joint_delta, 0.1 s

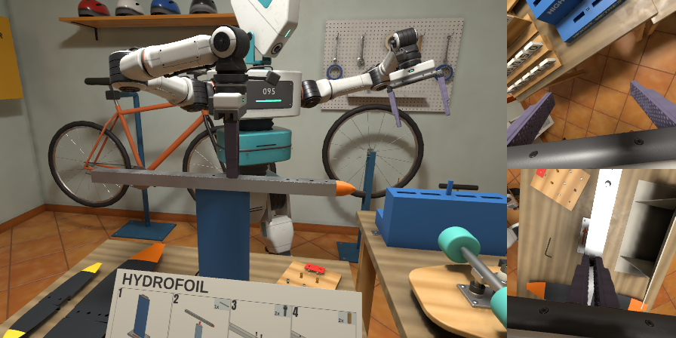R joints 108 48 -96 85 -78 99 -20, 507 -292 401, 0 1 -100, 84 -54 -1, 8. L joints 125 72 -97 108 -87 99 -25, 458 393 480, 34 8 -94, -80 -50 -33, 128. Torso joints 376. Base. Camera 1102 -547 588, -86 44 -27, 46 89 1

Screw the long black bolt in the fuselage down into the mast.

R524501466506513487804492 L501500501500501501501500 B500500500
